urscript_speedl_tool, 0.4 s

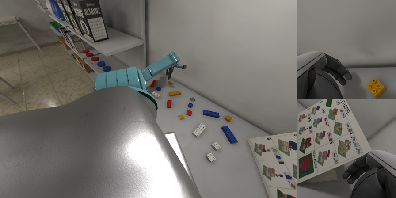R 449 346 -289, 0 100 0, 88 0 48, 51, tips 15 14 124, 21 80 125, 4 79 125. L 167 491 690, 0 100 0, -3 0 -100, 44, tips 15 -17 124, 24 -77 126, 6 -77 125. Base. Head 78 49. Camera 584, 0 75 66, 100 0 0

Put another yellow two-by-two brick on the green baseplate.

speedl(in_tool([0.000, 0.000, 0.000, 0.00, 0.00, 0.00]), a=5) # right
rq_move(119) # right
set_thumb([0.000, 0.000, 0.000]) # right
set_index([0.000, 0.000, 0.000]) # right
set_middle([0.000, 0.000, 0.000]) # right
speedl(in_tool([0.067, -0.030, 0.048, -0.01, -0.01, -0.22]), a=5) # left
rq_move(137) # left
set_thumb([0.000, 0.000, 0.000]) # left
set_index([0.000, 0.000, 0.000]) # left
set_middle([0.000, 0.000, 0.000]) # left
set_base([0.000, 0.000, 0.000])
set_head([0.00, 0.00])
